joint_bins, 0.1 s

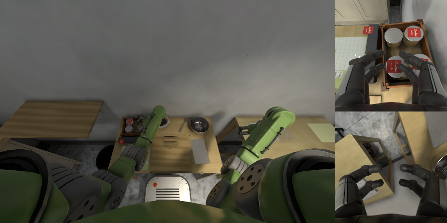R joints 46 -9 54 70 117 152 6, 367 -494 188, 0 0 -100, 43 90 1, 34, tips 18 -25 131, 18 25 131, -18 25 130, -18 -25 130. L joints -19 6 33 47 96 128 -31, 495 213 86, -5 66 -75, 100 -1 -7, 32, tips 18 24 146, 18 -24 147, -18 -24 146, -18 25 147. Torso joints 772. Base. Head 0 55. Camera 104 -3 858, 57 0 -82, 0 -100 0

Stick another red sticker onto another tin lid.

128 128 128 128 128 128 128 69 128 128 128 128 128 128 128 128 128 128 128 128 127 120 134 133 125 132 125 65 128 128 128 128 128 128 128 128 128 128 128 128 128 128 128 128 128 128
